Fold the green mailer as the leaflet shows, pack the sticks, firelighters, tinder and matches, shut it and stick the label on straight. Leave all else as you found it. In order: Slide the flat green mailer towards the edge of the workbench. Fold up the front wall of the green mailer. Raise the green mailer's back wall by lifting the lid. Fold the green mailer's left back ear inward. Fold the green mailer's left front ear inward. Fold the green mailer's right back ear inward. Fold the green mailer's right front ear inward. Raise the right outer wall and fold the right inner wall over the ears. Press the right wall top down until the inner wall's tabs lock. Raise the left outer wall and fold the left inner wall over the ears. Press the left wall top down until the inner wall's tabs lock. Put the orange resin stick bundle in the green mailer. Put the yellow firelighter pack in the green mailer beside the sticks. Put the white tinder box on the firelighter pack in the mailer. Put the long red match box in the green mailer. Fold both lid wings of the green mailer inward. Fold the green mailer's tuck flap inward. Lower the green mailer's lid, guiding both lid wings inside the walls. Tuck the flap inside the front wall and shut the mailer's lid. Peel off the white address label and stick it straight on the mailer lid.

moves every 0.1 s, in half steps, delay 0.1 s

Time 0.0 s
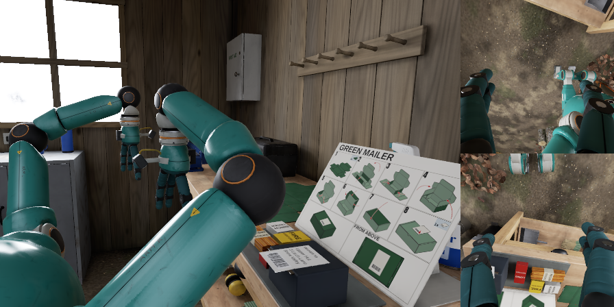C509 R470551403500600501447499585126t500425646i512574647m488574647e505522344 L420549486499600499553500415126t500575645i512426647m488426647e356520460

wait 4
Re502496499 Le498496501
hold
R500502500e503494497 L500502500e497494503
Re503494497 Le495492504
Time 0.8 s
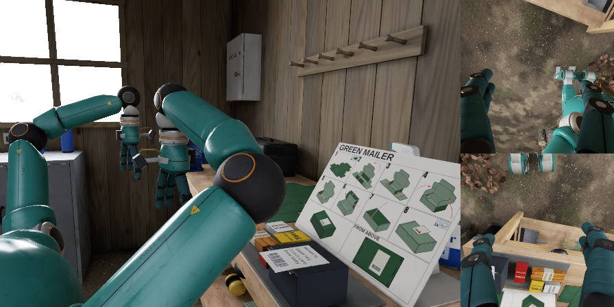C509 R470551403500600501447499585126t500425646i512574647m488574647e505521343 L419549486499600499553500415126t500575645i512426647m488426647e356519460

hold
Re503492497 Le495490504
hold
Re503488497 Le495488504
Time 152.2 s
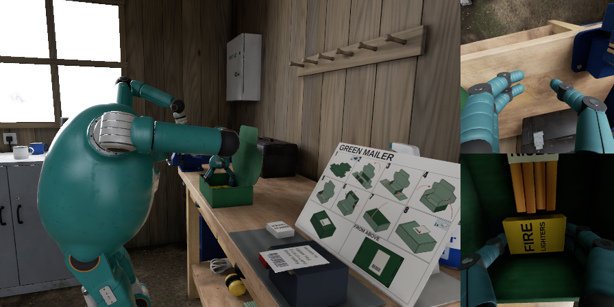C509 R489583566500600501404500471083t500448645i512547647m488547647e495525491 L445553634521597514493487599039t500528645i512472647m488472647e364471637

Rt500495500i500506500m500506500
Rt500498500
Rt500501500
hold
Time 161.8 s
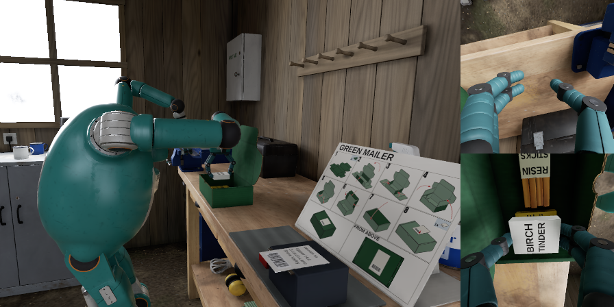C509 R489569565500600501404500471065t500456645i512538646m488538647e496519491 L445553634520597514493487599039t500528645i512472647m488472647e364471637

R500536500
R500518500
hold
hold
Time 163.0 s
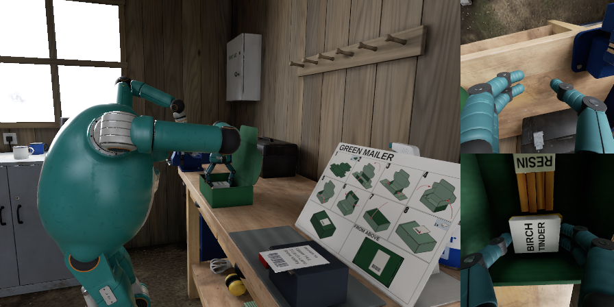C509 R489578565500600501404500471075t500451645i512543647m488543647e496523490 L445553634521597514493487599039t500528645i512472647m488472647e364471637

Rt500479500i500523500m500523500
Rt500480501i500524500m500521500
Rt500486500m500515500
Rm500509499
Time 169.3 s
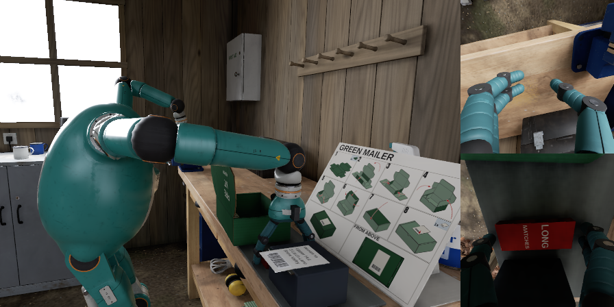C509 R533582416500600499595500530121t500430646i512569647m488568647e464512391 L445553634521597514493487599039t500528645i512472647m488472647e364471637

Rt500504500i500496500m500496500
Ri500496500m500496500
Rt500503500i500496500
Rt500503500i500496500m500497500
Rt500503500i500496500m500497500
Rt500503500i500496500m500497500
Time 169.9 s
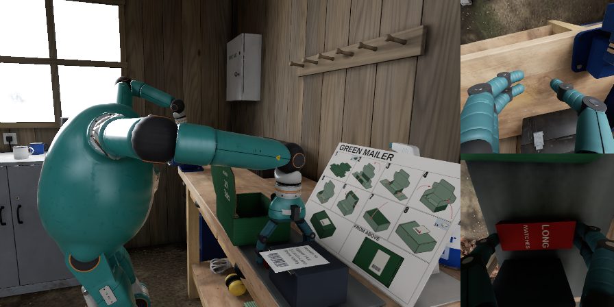C509 R533582416500600499595500530111t500435646i512563647m488563647e464512391 L445553634521597514493487599039t500528645i512472647m488472647e364471637

Rt500503500i500496500m500497500
Rt500498500i500501500m500497500
Rm500497500
Rt500503501i500498500m500500499
Rt500509502i500494501m500497501
Rt500512502i500492501m500495501
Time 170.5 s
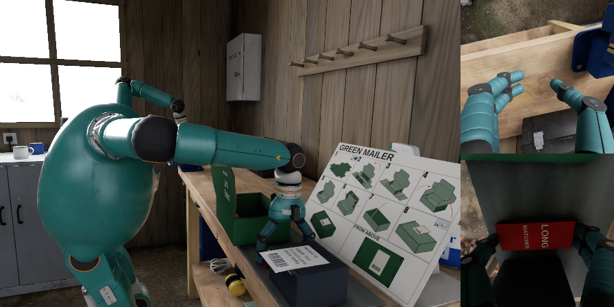C509 R533582416500600499595500530108t500435646i512561647m488560647e464512391 L445553634521597514493487599039t500528645i512472647m488472647e364471637

Rt500509501m500493501
Rt500509501i500492501m500492501
Ri500491501
Rm500492501
Ri500492501
hold
L506500487498498501500
L517500473494498502500
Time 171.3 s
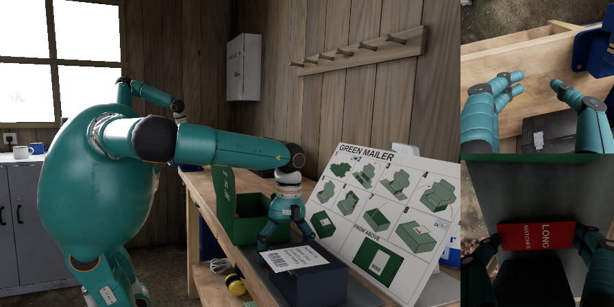C509 R533582416500600499595500530105t500438646i512560647m488559647e464512391 L445553634520597514492487599039t500528645i512472647m488472647e364472638

L520502466493498504500
L520502466493496504500
L519502468492496503500
L520502466492496503500e550644562
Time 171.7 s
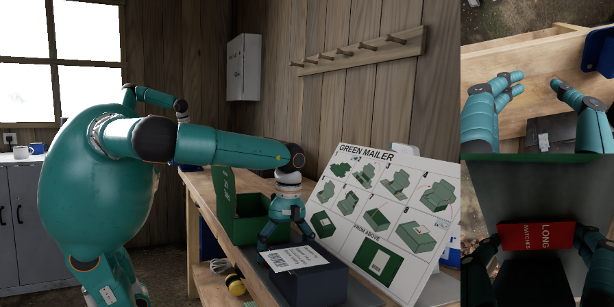C509 R533582416500600499595500530105t500437646i512559647m488559647e464512391 L449553627518598510491492599039t500528645i512472647m488472647e369482645

Re500498500 L529502453491494503500e580644545
L538502437489494504500
L543504427485494507500
L548502417484492508500
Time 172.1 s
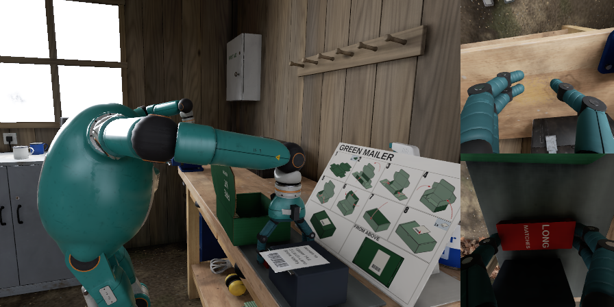C509 R533582417500600499595500530105t500437646i512559647m488559647e464511392 L455554617515599503487499599039t500528645i512472647m488472647e385510655

L554504408482490508500e618542480
L557504403480490509500e607514473
L557502403482490508500e599506467
L552502403484492508500
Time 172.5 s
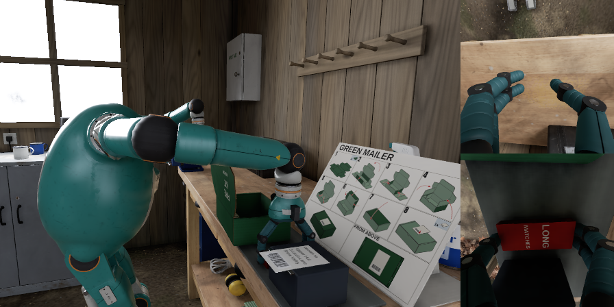C509 R533582416500600499595500530105t500437646i512559647m488559647e464511391 L468554594508599489479513597039t500528645i512472647m488472647e416520649

L550506401488494508500
L547506400496498506500
L546504396499500504500e594488433
L543506395504502505500e589474426
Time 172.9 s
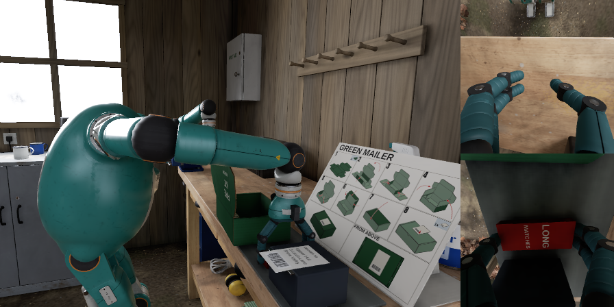C509 R533582416500600499595500530105t500437646i512559647m488559647e464511391 L478555575503598483474517595039t500528645i512472647m488472647e433523640

L542506398506502504500e586482415
L542506398506502504500
L542506398504502505500
L541506396504502505500
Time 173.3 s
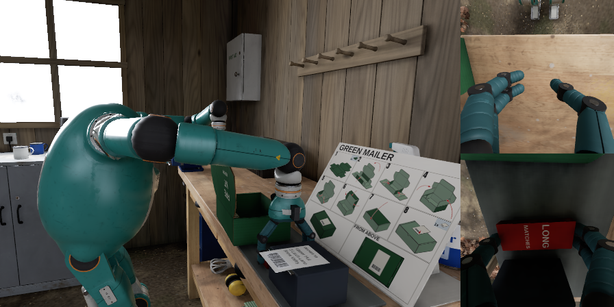C509 R533582416500600499595500530105t500437646i512559647m488559647e464511391 L488557552498599487475512596039t500528645i512472647m488472647e452519621

L543506395506502504500
L543506395506502504500
L541506396506502504500
L542506398506502504500
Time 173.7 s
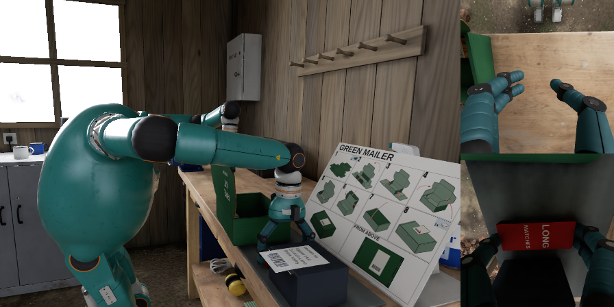C509 R533582416500600499595500530105t500437646i512559647m488559647e464511391 L497558529493599491476507597039t500528645i512472647m488472647e464517596

L543506400504502505500
L538504410503502503500
L534504419503502503500
L525502443
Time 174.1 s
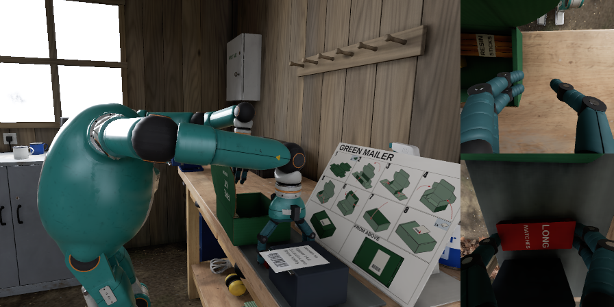C509 R533582416500600499595500530105t500437646i512559647m488559647e464511391 L507560505488599496478501597039t500528645i512472647m488472647e466512561

L511502475500500500500
L505500496
hold
hold
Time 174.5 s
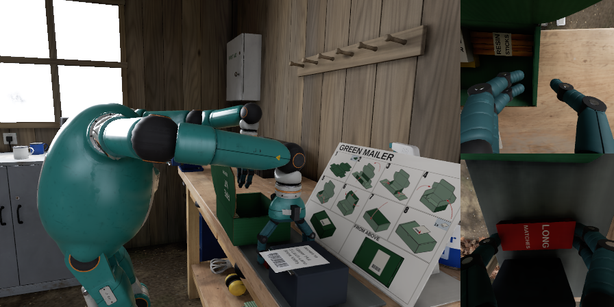C509 R533582416500600499595500530105t500437646i512559647m488559647e464511392 L509560499487599497478500598039t500528645i512472647m488472647e465511555

Le501488504
Le499474504
Le499466504
Le498466501
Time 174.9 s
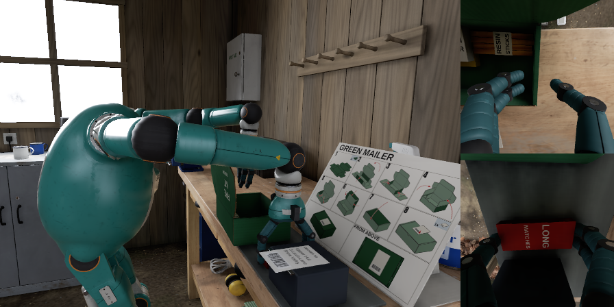C509 R533582416500600499595500530105t500437646i512559647m488559647e464511391 L509560499487599496478501598039t500528645i512472647m488472647e465508555

Le496466499
Le494464496
Le494468494
Le493470492
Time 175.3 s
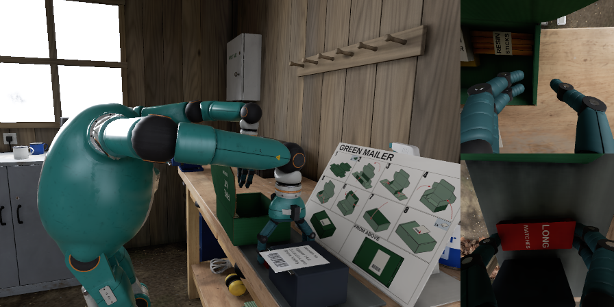C509 R533582416500600499595500530105t500437646i512559647m488559647e464511391 L509560499487599497478501598039t500528645i512472647m488472647e464499555

Le491470490
Le489470487
L500498500
hold
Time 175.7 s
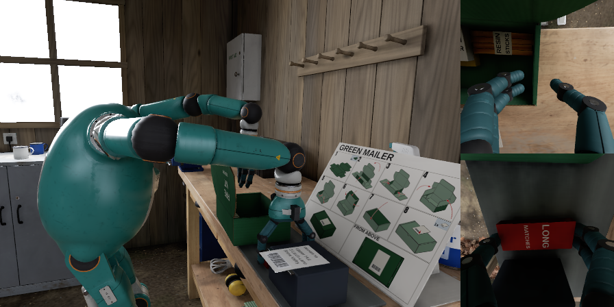C509 R533582416500600499595500530105t500437646i512559647m488559647e464511391 L509560499487599496478501597039t500528645i512472647m488472647e462493552

hold
L498506501t500499500i500501500m500501500e499496498
L494530502499498509500t500495500i500505500m500505500e503518495
L492552503497498516500e508544491
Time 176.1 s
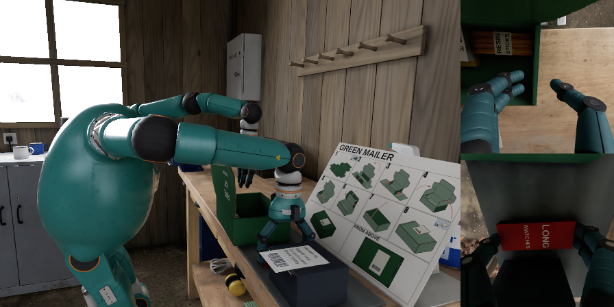C509 R533582416500600499595500530105t500437646i512559647m488559647e464511391 L509561499487599496478501597038t500528645i512473647m488473647e463494552

L494558502496498514500t500495500i500505500m500505500e508552491
L498550501499498509500t500495500i500505500m500505500e503544491
L500548500498498507500t500495500i500505500m500505500e499542485
L498548501498500507500t500495500i500505500m500505500e499542485
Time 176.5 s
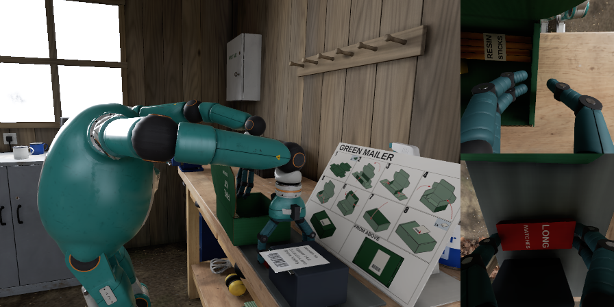C509 R533582416500600499595500530105t500437646i512559647m488559647e464511391 L508573500477597494476501597025t500521645i512479646m488479647e464505549

L500524500t500495500i500505500m500505500e499522490
L500510500501500502500t500495500i500505500m500501500e501510496
Lt500495500i500501500
Lt500495500i500499500
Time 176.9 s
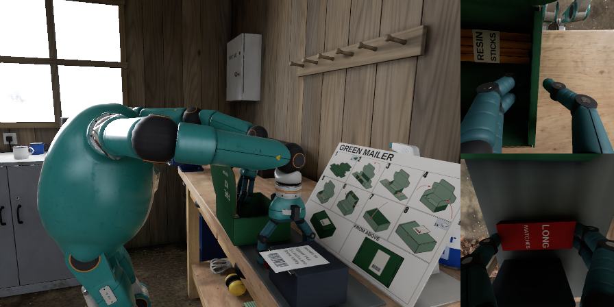C509 R533582416500600499595500530105t500437646i512559647m488559647e464511391 L507578500474596493476500597015t500515645i512483647m488482647e463509548

Lt500495500m500499500
Lt500495500
Lt500495500
Lt500495500
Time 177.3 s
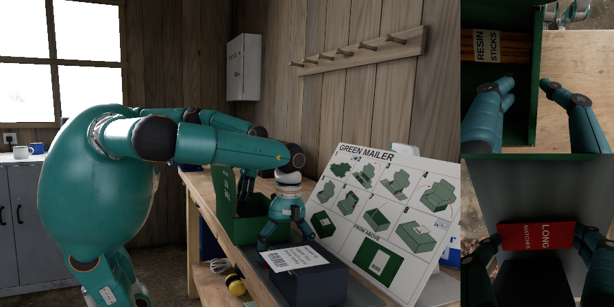C509 R533582416500600499595500530105t500437646i512559647m488559647e464511391 L507578500474596493476500597011t500510645i512482647m488481647e463508548

Lt500498499i500503499m500504499
Lt500490494i500511496m500511496
Lt500481488i500518493m500518493
Lt500478486i500519492m500519492
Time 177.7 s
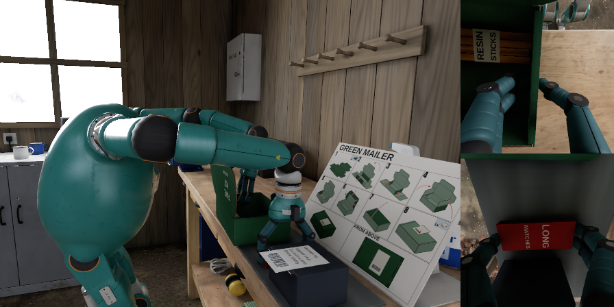C509 R533582416500600499595500530105t500437646i512559647m488559647e464511391 L507578500474596493476500597005t500506644i512484646m488484646e463508548

Lt500479487i500518493
hold
hold
L499500509t500480488
L497502516
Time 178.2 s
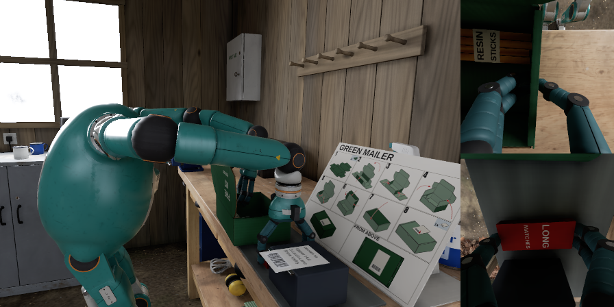C509 R533582416500600499595500530105t500437646i512559647m488559647e464511391 L507578500474596493476501597004t500506644i512485646m488485646e464508549

L495500525
L495500529
L494500534
L493500536
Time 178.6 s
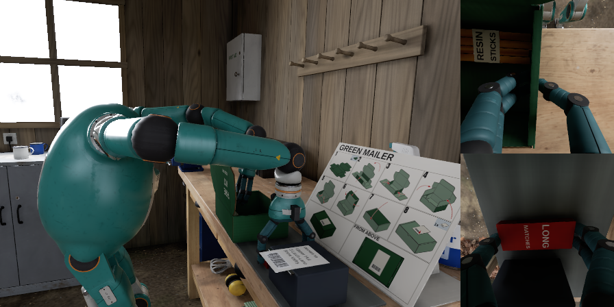C509 R533582416500600499595500530105t500437646i512559647m488559647e464511391 L506578505475596493476501597004t500506644i512485646m488485646e465505555

L492498540
L491500543500498500500
L486500547500494500500e500474552
Rt500508500i500492501m500492501 L482500548500490500500e499472553
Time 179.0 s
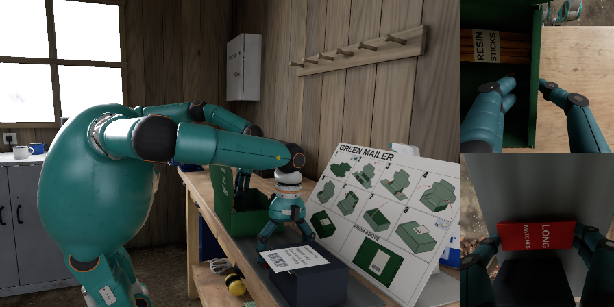C509 R533582416500600499595500530105t500437646i512559647m488559647e464511391 L504578515475597492474501596004t500506644i512485646m488485646e466499569

L478500549500488500500e494472559
L476500550501484502500e493474561
L475498552501480502500
L471500552500478500500
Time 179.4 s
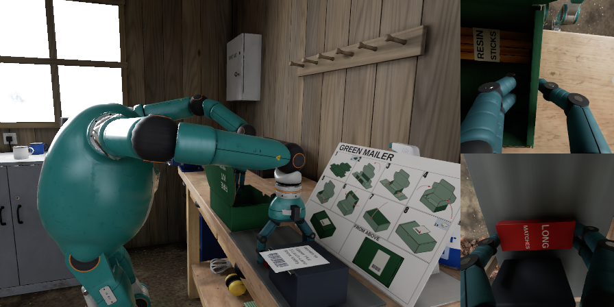C509 R533582416500600499595500530105t500437645i512559647m488559647e464511391 L500578525475596490464501593004t500506644i512485646m488485646e465495579

L468498550500476500500
L468498549501472502500
L467500547501470502500e476468550
L466500543500468500500
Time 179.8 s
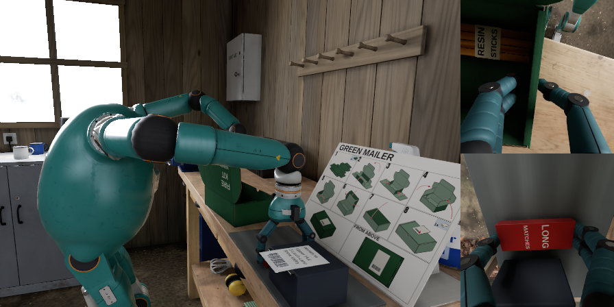C509 R533582416500600499595500530105t500437645i512559647m488559647e464511391 L492578536478596485446500584004t500506644i512486646m488484646e461489593

L464498539500466500500
L464498537501464502500
L464498533500462500500
L465500528500458500500
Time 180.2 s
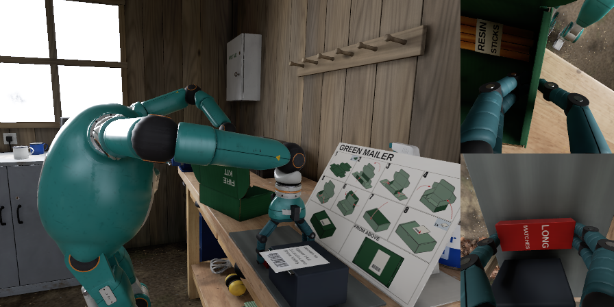C509 R533582416500600499595500530105t500437645i512559647m488559647e464511391 L485578544482596480426500567004t500506644i512486646m488483646e455483604

L465498522501458502500t500480489m500520492e471464520
L468498517501456502500
L470498512502454499500
L473500507501454502500
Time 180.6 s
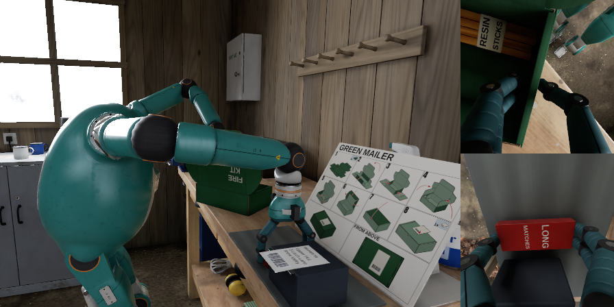C509 R533582416500600499595500530105t500437645i512559647m488559647e464511391 L476578549491597476407500536004t500506644i512487646m488483646e447473609

L477500501501454502500
L480500496500452500500e486458471
L484498490500452500500e490456457
L489498487500452500500e493458447
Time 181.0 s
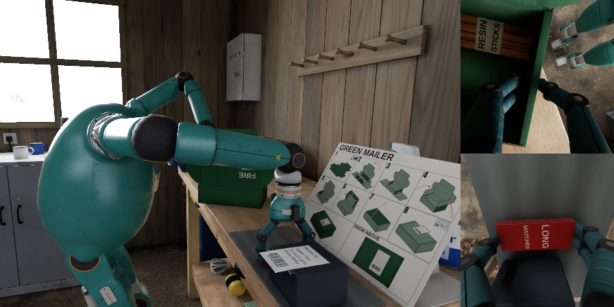C509 R533582416501600499595500530105t500437645i512559647m488559647e464511391 L472577548499597474400500501004t500506644i512486646m488484646e444465604

L494502483501450502500e499462433
L501496477500450500500
L505500471500450500500
L510498467500450500500
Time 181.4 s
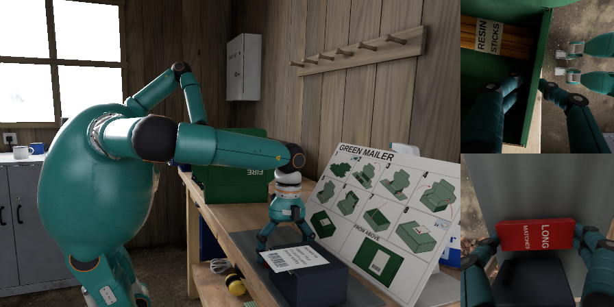C509 R533582416500600499595500530105t500437645i512559647m488559647e464511391 L472578543508597476406499465004t500506644i512487646m488484646e444456587

L517498461500450500500e498484417
L522498459500452500500
L524500458500452500500
L527500462500452500500e496500432
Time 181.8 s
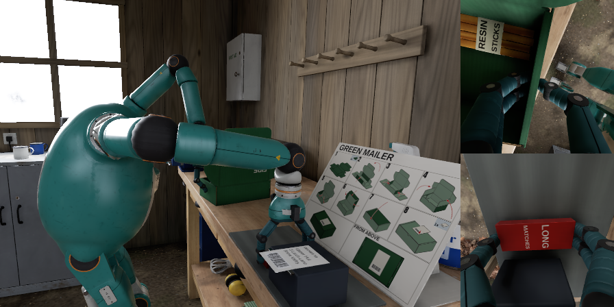C509 R533582416500600499595500530105t500437645i512559647m488559647e464511391 L476578535515597480422499437004t500506644i512487646m488484646e443454573

L528498463498452501500e498504448
L529498467498452501500e498506454
L531500473500454500500e499508460
L532500477500456500500e502510468
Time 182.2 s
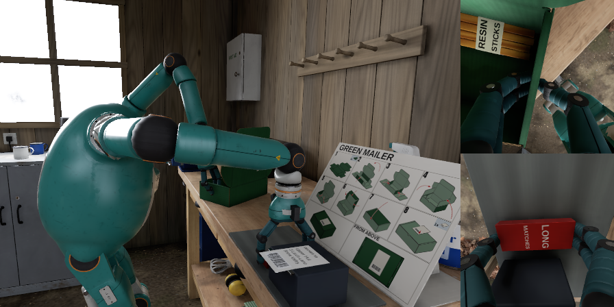C509 R533582416500600499595500530105t500437645i512559647m488559647e464511391 L484578527521597488453499412004t500506644i512487646m488484646e443455558

L533498479500458500500e503512472
L530500482500458500500t500481489m500521491e504512473
L529500486499460498500e503514472
L530498490499462498500
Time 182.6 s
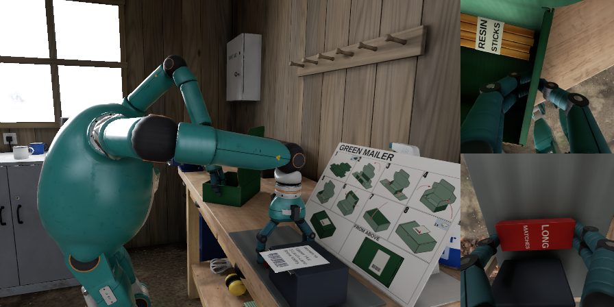C509 R533582416501600499595500530105t500437645i512559647m488559647e464511391 L490578524524597495479500402004t500506644i512487646m488484646e444458553

L527502493498464501500
L528496495498468501500
L525500498500470500500
L523500499500472500500
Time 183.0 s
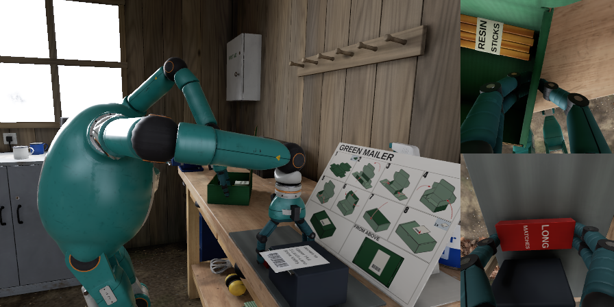C509 R533582416500600499595500530105t500437645i512559647m488559647e464511391 L497578522524597501507500400004t500506644i512487646m488484646e445461548

L521498499500474500500
L518498503500476500500
L516500503499478498500
L513500502499482498500
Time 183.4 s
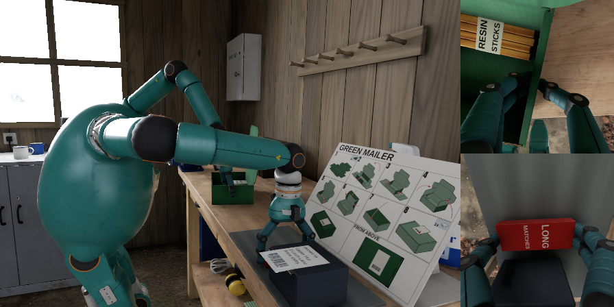C509 R533582416500600499595500530105t500437645i512559647m488559647e464511391 L501578523523597506525500403004t500506644i512487646m488484646e446464546

L509500501500486500500e509510503
L508498504500490500500e509506510
L505500503500494500500
hold
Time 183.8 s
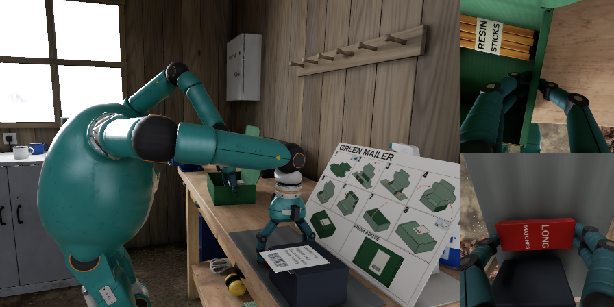C509 R533582416501600499595500530105t500437645i512559647m488559647e464511391 L503578523523597508533500405004t500506644i512487646m488484646e448465547

R499502498500502500500
hold
hold
R500480500 L499498498500496500500
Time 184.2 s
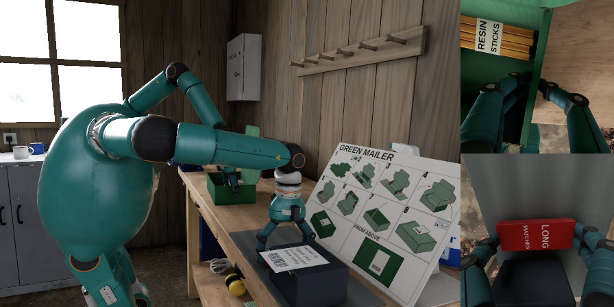C509 R533582416501600499596500529105t500437645i512559647m488559647e464511391 L503578523523597508533500406004t500506644i512487646m488484646e448465547

R500456500 L497498497500492500500
R500430500t500509502i500494501m500493501 L495498497499492498500
R500412500 L495500497500492500500
R500404500 L495500497498490501500
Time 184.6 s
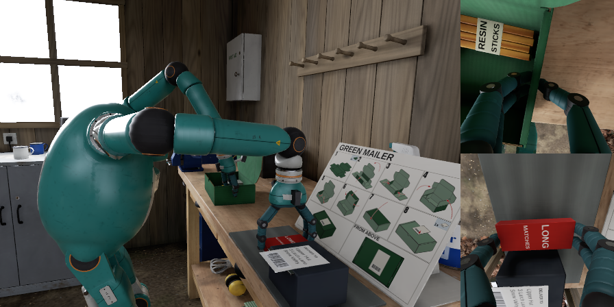C509 R533568416501600499596499529105t500437645i512559647m488559647e462506391 L502578523523597509538500407004t500506644i512487646m488484646e447465545

R500412500 L494500496498488501500
R499446503 L495500497500490500500
R500482500 L495500497500494500500
L497498499500496500500t500482490m500521490
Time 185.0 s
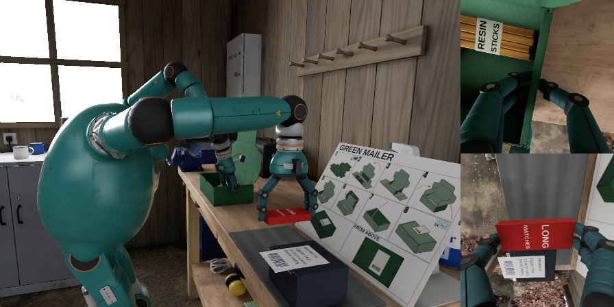C509 R533556416501600499596500529105t500437645i512559647m488559647e462503392 L501578522522597510544500410004t500506644i512487646m488484646e446465544

L500498500
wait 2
Lt500490496i500508497m500511496
Lt500499500i500501500m500501500
Lt500501500i500498500m500499500
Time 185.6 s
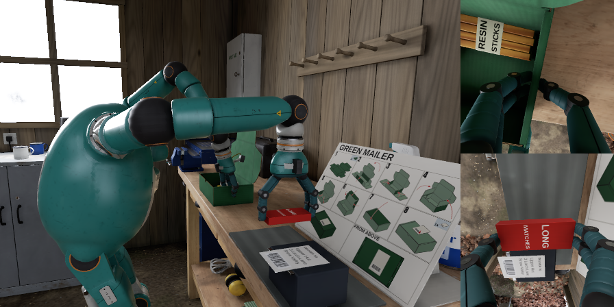C509 R533556416501600499596500529105t500437645i512559647m488559647e462503392 L501578522522597510544500410005t500507645i512486646m488483647e446465544

Lt500502500i500497500m500497500
Lt500503499i500496499m500497499
Lt500512500i500492500m500492500
Lt500521500i500487500m500487500
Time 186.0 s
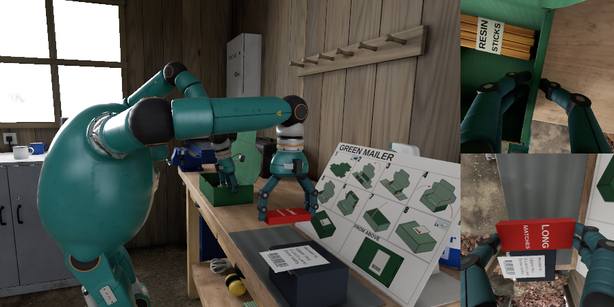C509 R533556416501600499596500529105t500437645i512559647m488559647e462503392 L501578522522597511544500410011t500510645i512483646m488480646e446465544

Lt500517500i500491500m500491500
Lt500510500i500494500m500497500
hold
hold
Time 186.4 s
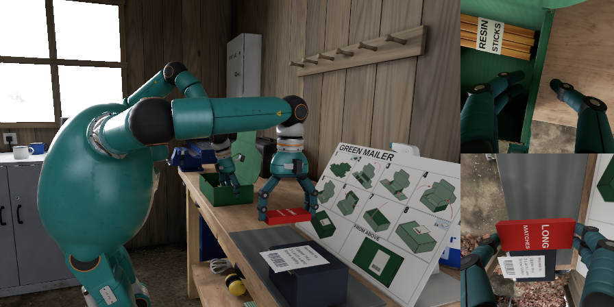C509 R533556416501600499596500529105t500437645i512559647m488559647e463503392 L501578522521597511545500410039t500528645i512473646m488472647e446465544

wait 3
L493480498
L482444491
L475416489500504500500e468446530
L470410493501508502500e472446549
